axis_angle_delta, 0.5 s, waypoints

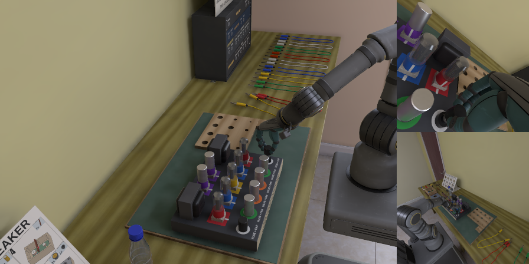R 361 71 101, 0 0 -100, 90 -43 0, 15, tips 13 23 104, 18 50 106, 4 52 105. Base. Camera 194 988 781, 32 -77 -55, -94 -35 -5

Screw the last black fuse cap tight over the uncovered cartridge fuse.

position: -0.1 0.2 -1.3; rotation: 1.00 -0.09 0.00 1.1; gripper: 0.1; thumb: 0.1 1.2 -0.3; index: -0.1 -0.8 -0.3; middle: 0.0 -0.3 -0.1
base: 0.0 0.0 0.0
